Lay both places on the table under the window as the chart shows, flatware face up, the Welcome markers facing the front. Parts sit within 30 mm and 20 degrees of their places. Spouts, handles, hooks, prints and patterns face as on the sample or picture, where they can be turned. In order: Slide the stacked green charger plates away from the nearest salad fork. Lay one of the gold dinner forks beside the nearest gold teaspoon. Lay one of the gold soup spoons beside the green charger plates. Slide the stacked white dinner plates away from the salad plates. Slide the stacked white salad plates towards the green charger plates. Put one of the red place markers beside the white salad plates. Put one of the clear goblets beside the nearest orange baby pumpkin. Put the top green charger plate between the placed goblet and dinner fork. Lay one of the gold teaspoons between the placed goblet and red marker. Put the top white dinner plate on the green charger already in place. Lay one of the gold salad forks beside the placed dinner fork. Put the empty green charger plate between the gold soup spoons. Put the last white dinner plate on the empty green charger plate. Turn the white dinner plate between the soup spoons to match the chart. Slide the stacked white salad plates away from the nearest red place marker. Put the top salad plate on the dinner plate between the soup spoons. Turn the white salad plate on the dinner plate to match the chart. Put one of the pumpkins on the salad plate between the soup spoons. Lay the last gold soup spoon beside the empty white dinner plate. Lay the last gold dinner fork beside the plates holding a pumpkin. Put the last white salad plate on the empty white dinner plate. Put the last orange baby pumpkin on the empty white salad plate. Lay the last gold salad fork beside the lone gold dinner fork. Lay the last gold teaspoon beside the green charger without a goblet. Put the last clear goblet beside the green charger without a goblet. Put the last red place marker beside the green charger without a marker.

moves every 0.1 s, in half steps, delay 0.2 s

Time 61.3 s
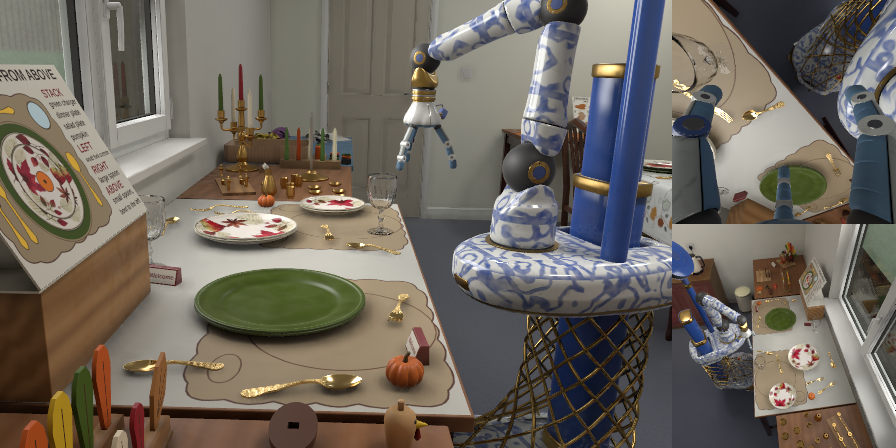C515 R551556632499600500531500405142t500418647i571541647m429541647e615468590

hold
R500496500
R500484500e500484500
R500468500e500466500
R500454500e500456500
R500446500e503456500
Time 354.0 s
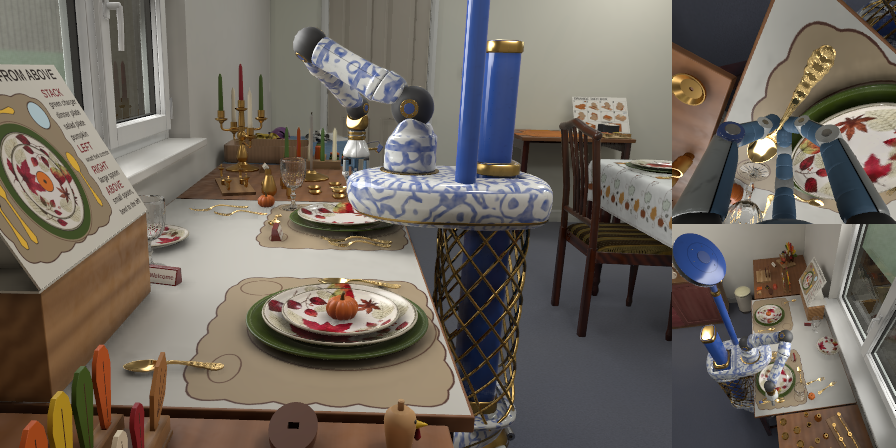C515 R514599748499600500500500400003t500486647i506504646m495504647e478491693

R500530500
R499514502
hold
R498500499500502500500
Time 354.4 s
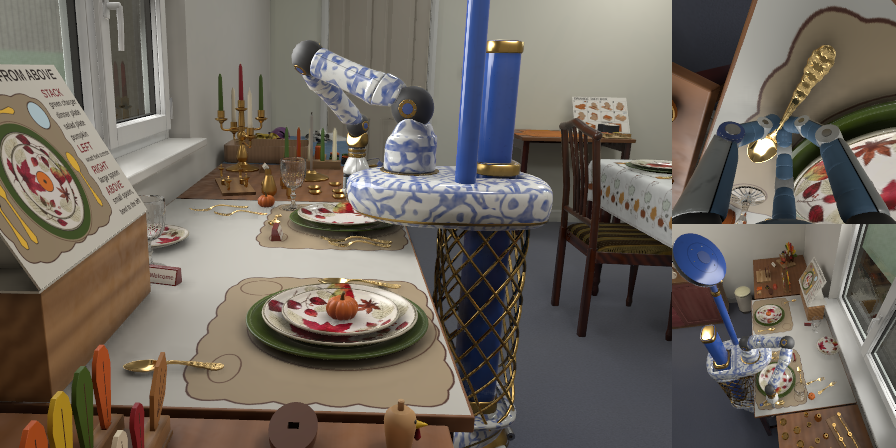C515 R514608748499600501500501400003t500486647i506504646m495504647e477495697

hold
R500498500
hold
hold
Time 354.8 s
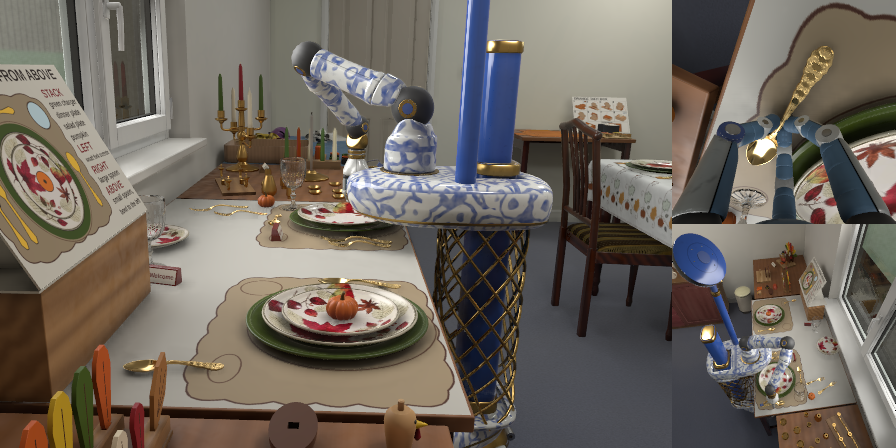C515 R514609748499600501499501400003t500486647i506504646m495504647e477495696

R500500497t500505498i495497497m505497497
R500500497501498498500t500501500i499500500m501500500
R500498497t500499500i501500500m499500500
R501494498t500498500i501501500m499501500
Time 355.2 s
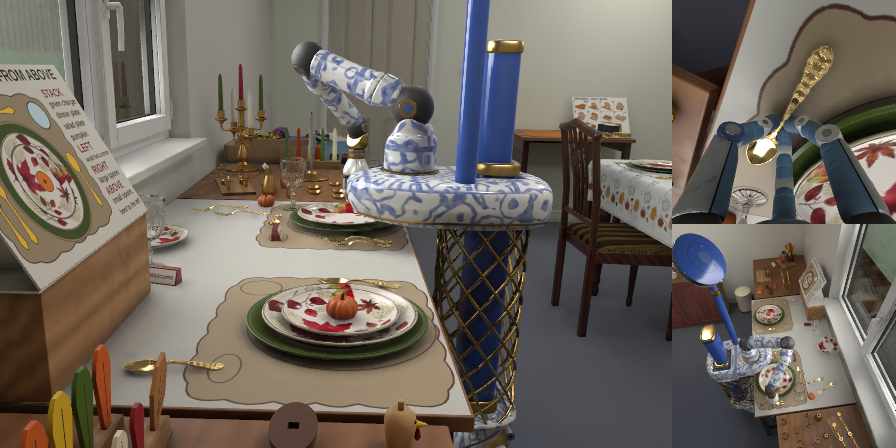C515 R514609748499600501499501400003t500486647i507504646m494504647e477495696

R500480500t500498499i502501499m498501499
R500458500t500498499i502501499m498501499
R497428500t500493500i509505500m490505500
R490408503500498500500t500491500i511506500m487507500e510446458
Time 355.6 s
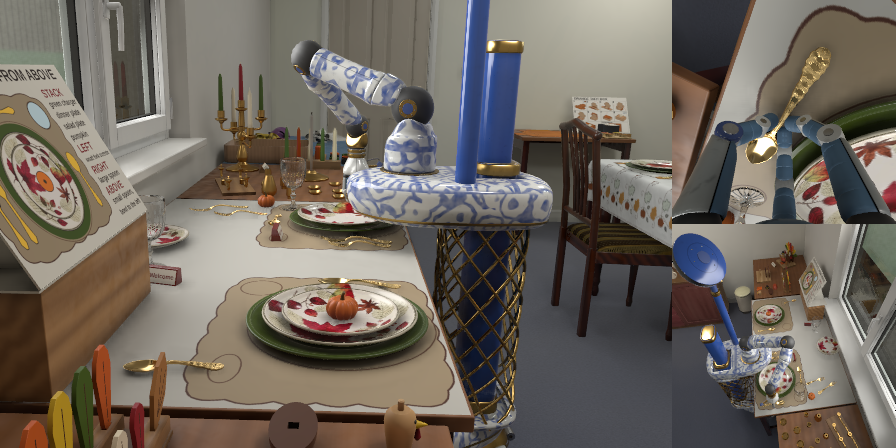C515 R514606748500600501500501400008t500483647i508505646m493505647e478492694

R473400510500496500500t500494500e508452451
R454400516498494499500t500499500m494503500e506460450
R439406520498492499500e504470454
R428414522498490499500e501480461
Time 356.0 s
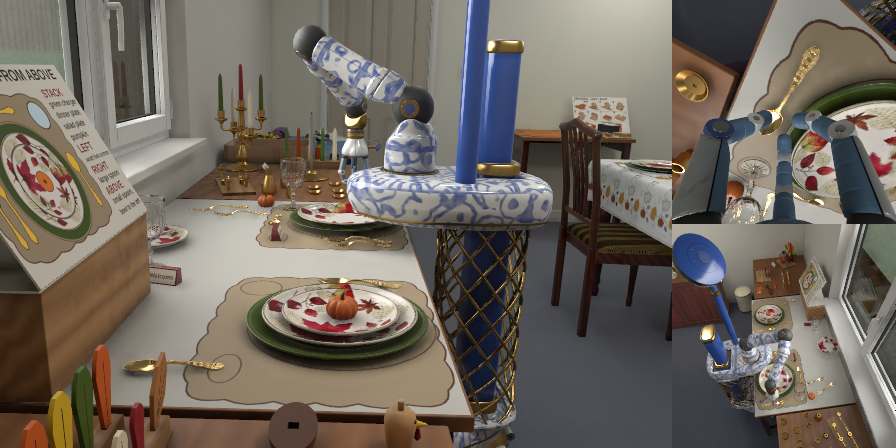C515 R510587749499600502501502400030t500475647i518511646m481511646e479481684

R416422521500488500500e499486467
R410428519500488500500e500492473
R402436513499488502500e498498479
R397446510499488502500
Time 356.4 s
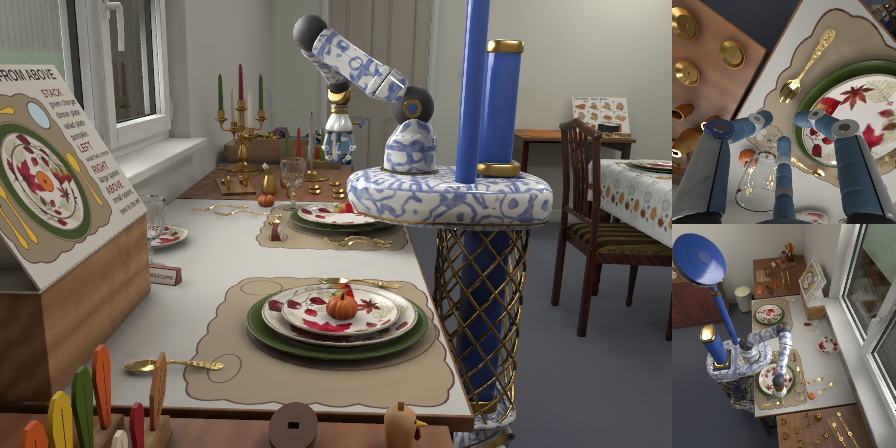C515 R494569753500600502509502400031t500477647i520512646m480512647e480478677

R390460505499488502500
R388472498500486500500
R385486491500486500500
R385500486500486503500
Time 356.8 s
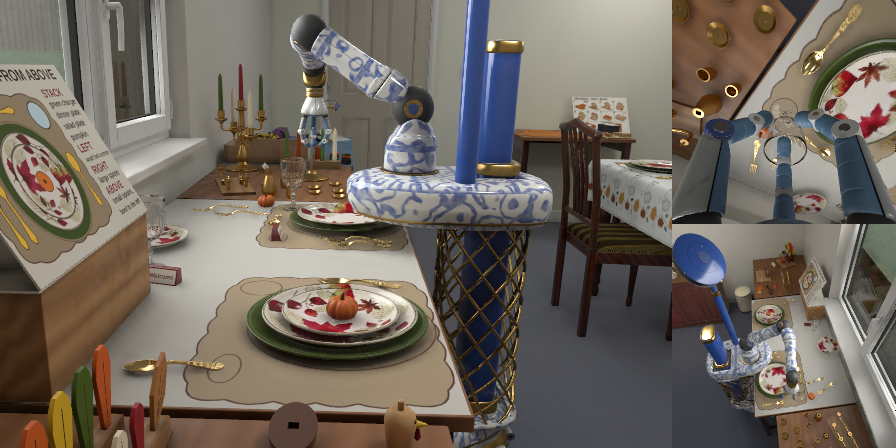C515 R473559754500600501517501401031t500477647i520512646m480512647e478480674

R388516481500488503500
R389526476500488503500
R394538473499488502500
R399546469499490502500
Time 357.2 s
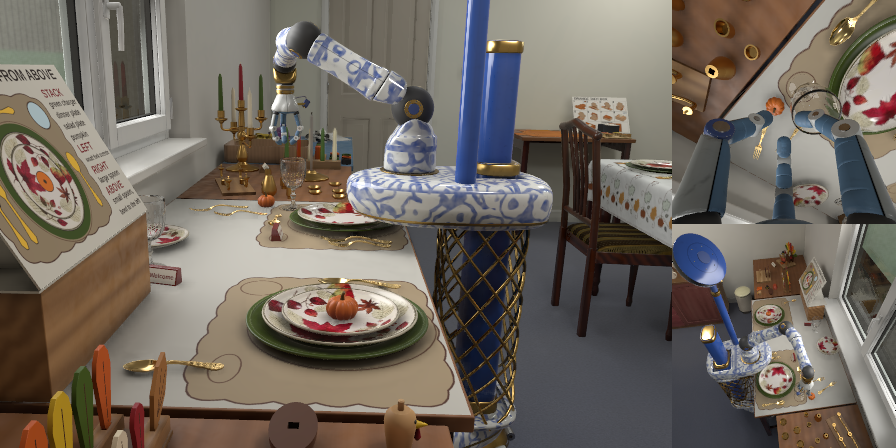C515 R449560751500600501527501404031t500477647i520512646m480512647e474487674

R405556464500490503500
R408562461500490503500
R412568458500490503500
R418570460500492503500
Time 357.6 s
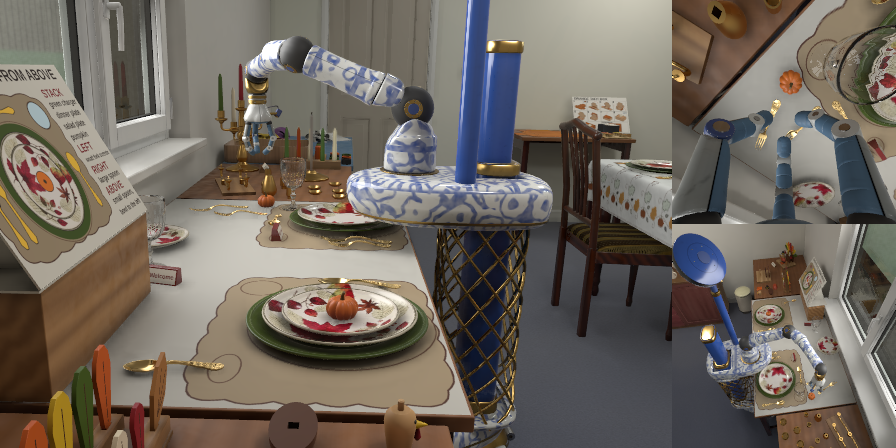C515 R429569744500600501534501406031t500477647i520512646m480512647e469497674

R426570459500492503500
R434568462499492502500
R449558471499494502500
R465542480
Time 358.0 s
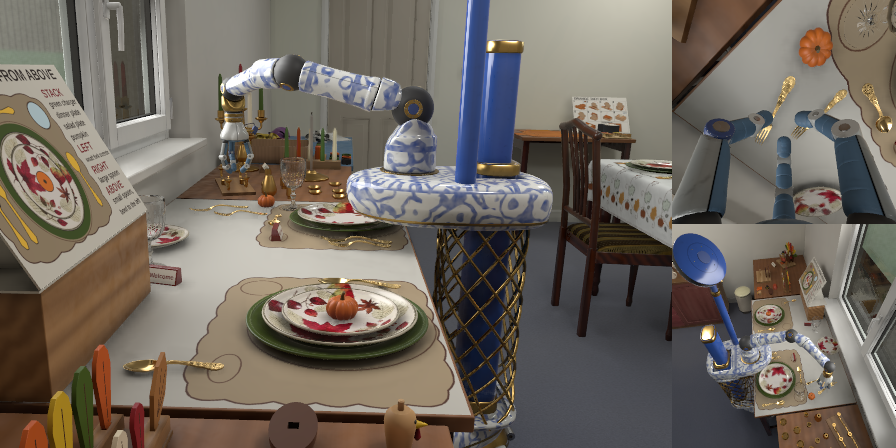C515 R412583735499600501540501408031t500477647i520512646m480512647e466509676

R482522487500498503500
R494508495
hold
hold
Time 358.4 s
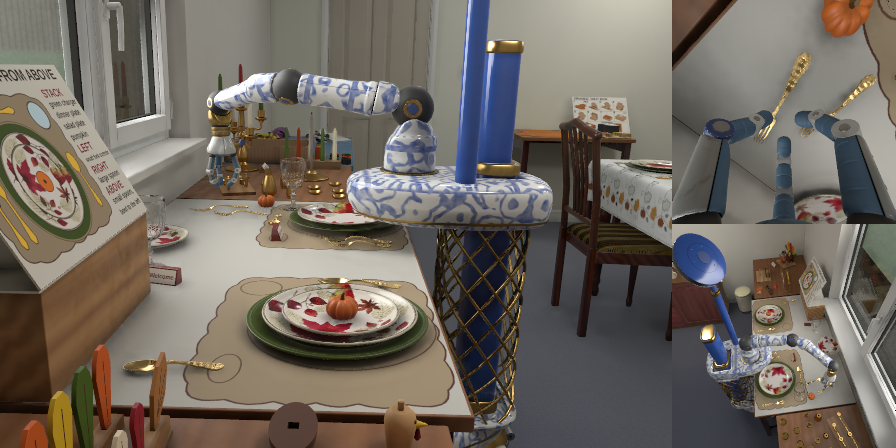C515 R406591731499600501542501409031t500477647i520512646m480512647e466514677

hold
R500516500
R502534501
R502554501500498500500
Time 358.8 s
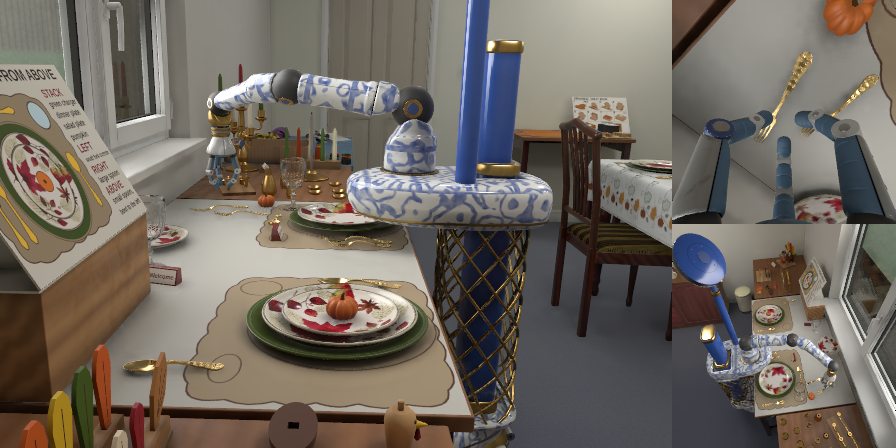C515 R406591731499600501542501409031t500477647i520512646m480512647e466515677

R503564500
R502562501
R502550501
R500538500
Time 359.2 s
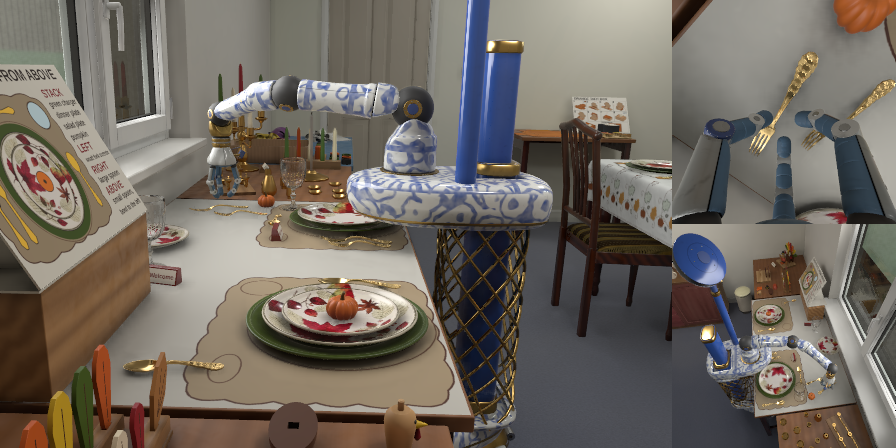C515 R406604731499600501543501410031t500477647i520512646m480512647e465521678

R500526500
R500514500
hold
hold
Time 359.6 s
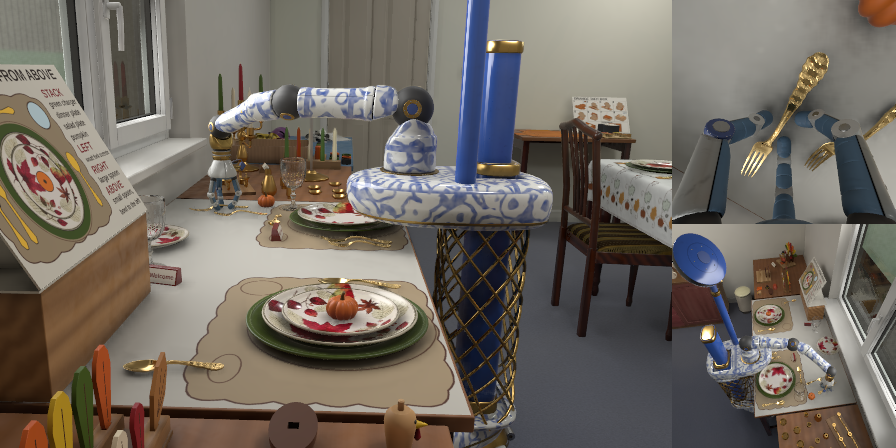C515 R406609731499600501543501410030t500477647i520512646m480512646e465525679

R500498500t500505500i497498500m504497500
R500492500
R499490502t500506500i497498501m504497500
Rt500505500i497498500m504498500
R499498502t500505500i496498500m504498500
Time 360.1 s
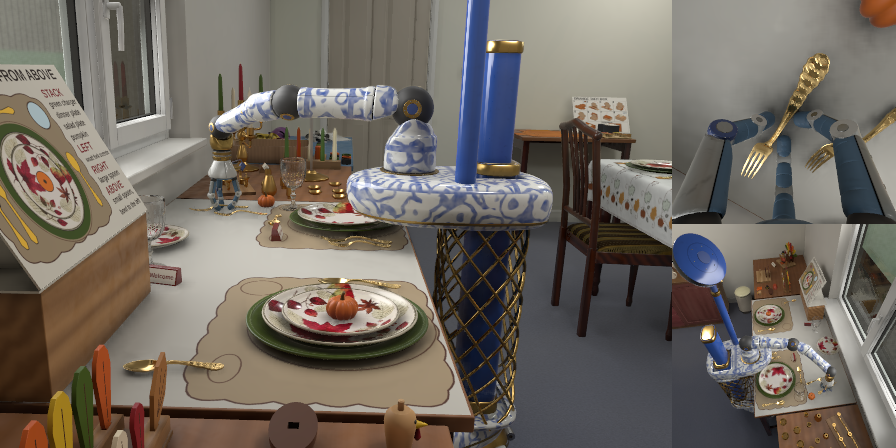C515 R406609731499600501543501410023t500481647i517510646m483510647e465524679

Rt500505500i495497500m504498500
Rt500505500m504497500
Rt500501500i496497500m504497500
Ri495496500m505497500
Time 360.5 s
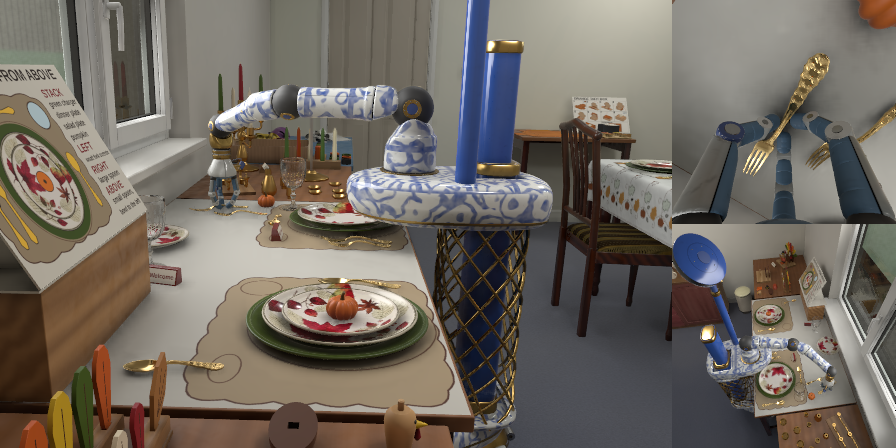C515 R406608732499600501543501410013t500487647i513508647m487508647e465524680

Ri495496499m505497499
Ri494496499m506496499
Ri494496499m505496499
Rt500504499i498498499m501498499
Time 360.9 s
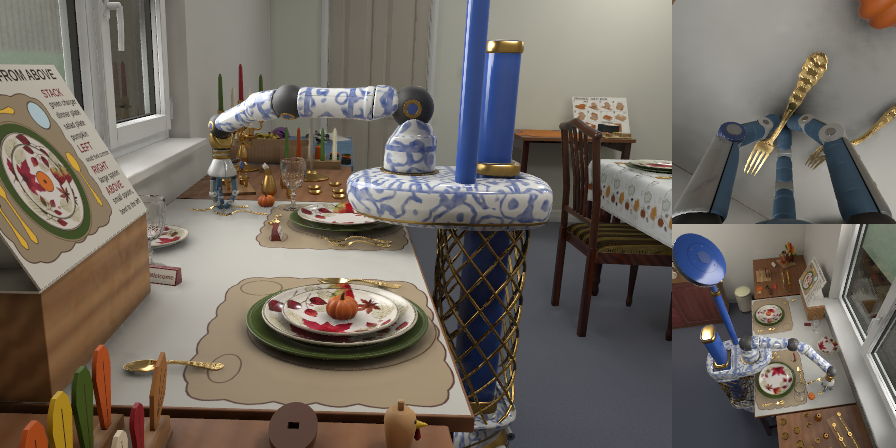C515 R406608731499600501543501410008t500486648i509506647m492506647e465524680

Rt500507497i495496496m505496496
Rt500511495i491494493m509494493
R500498500
R500486500
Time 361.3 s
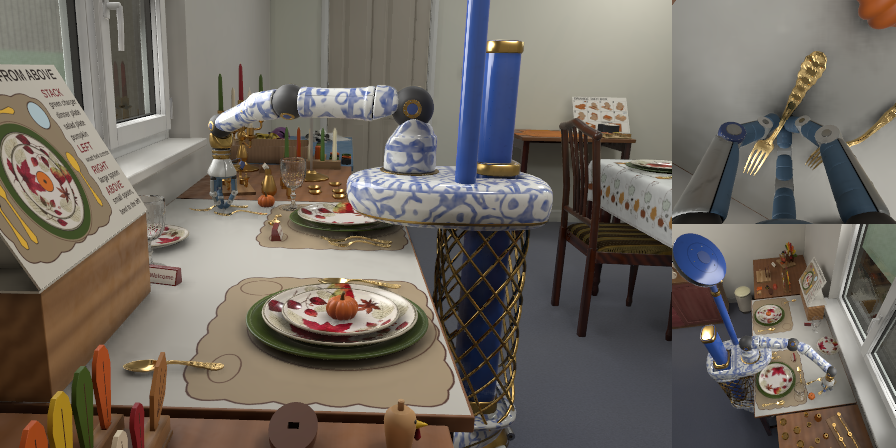C515 R406608732499600501543501410004t500486648i506505647m493505647e465524680

R500470500
R500446500
R500428500
R502428501
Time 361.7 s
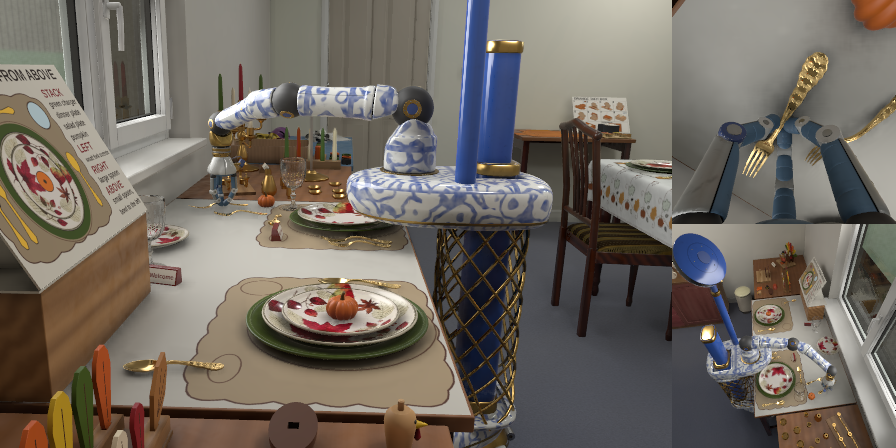C515 R406604731499600501543501410003t500487647i506505646m494504646e465521679

R502444501
R500468500
hold
hold
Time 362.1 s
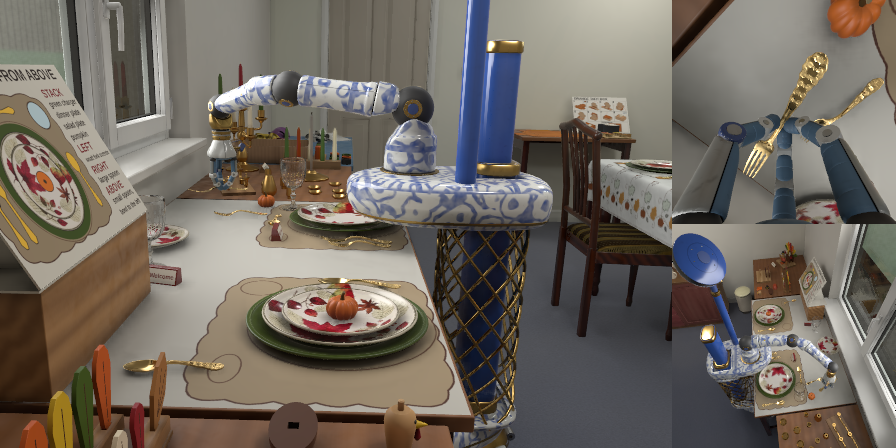C515 R406591732498600501543501410003t500487647i506505646m494504646e466514677

hold
hold
B499504500
B497512500
B495521500
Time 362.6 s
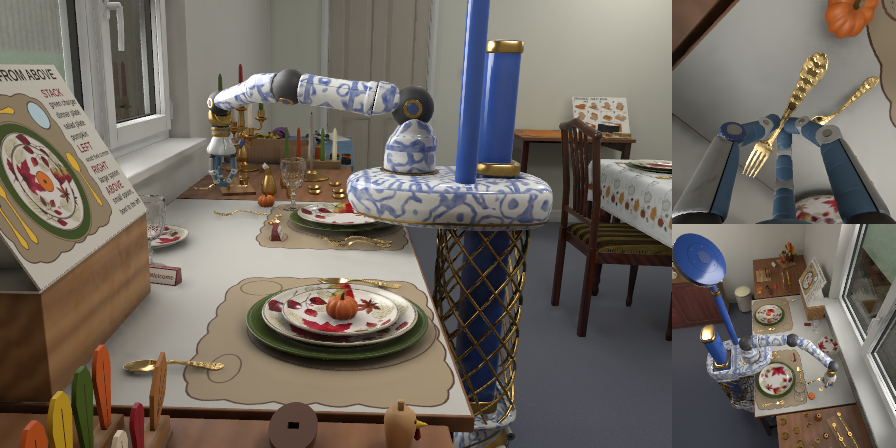C515 R406591731499600501543501410003t500487647i506505646m494504646e466514677

B493530500
B492537499
B490543499
B489546499
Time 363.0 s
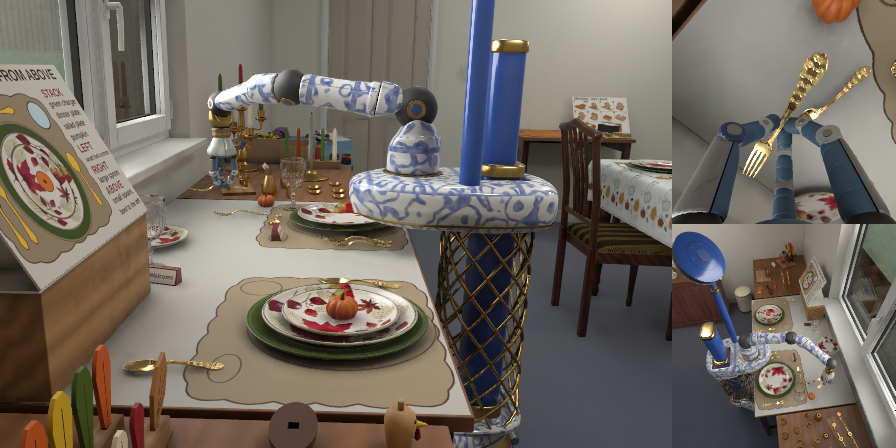C515 R408591722499600501543501410003t500487647i506505646m494504646e469514666

B488549500
B488551500
B488552500
B489550499
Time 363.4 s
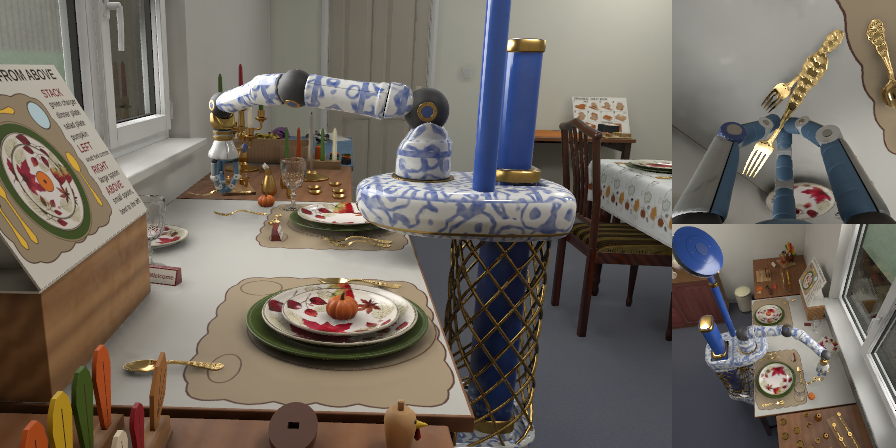C515 R413591703499600501543501410003t500487647i506505646m494504646e474514646

B489546499
B490541499
B492535500
B494528500
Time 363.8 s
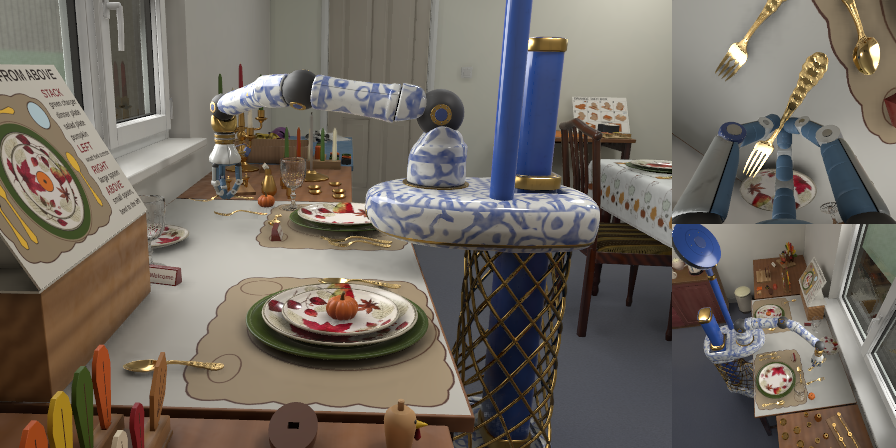C515 R418591683499600501543501410003t500487647i506505646m494504646e478514627

B495519500
B497510500
hold
hold
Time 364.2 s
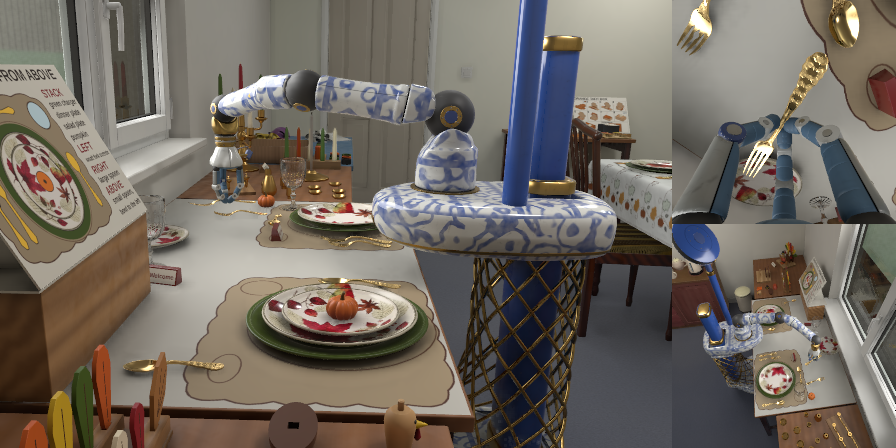C515 R420591672499600501543502410003t500487647i506505646m494504646e480514618

hold
hold
hold
hold
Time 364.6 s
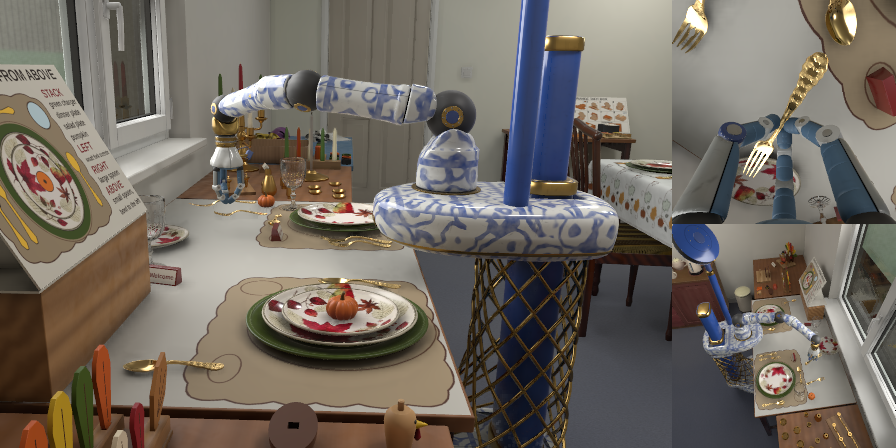C515 R420591672499600501543501410003t500487647i506505646m494504646e480514618

R508496481
R519492457500502500500
R529488429500504500500
R537486411500506500500
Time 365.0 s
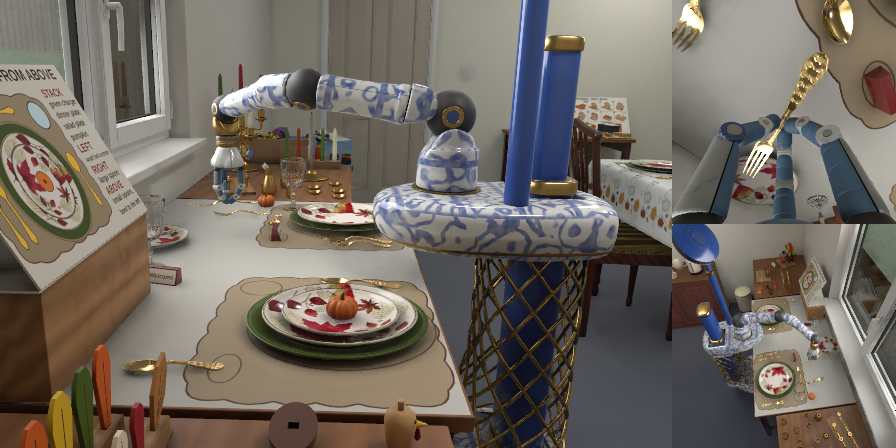C515 R422590668498600501542501409003t500487647i506505646m494504646e480511612

R541484402500506500500
R542484397500506497500
R543484396500506497500
R543484396500506497500
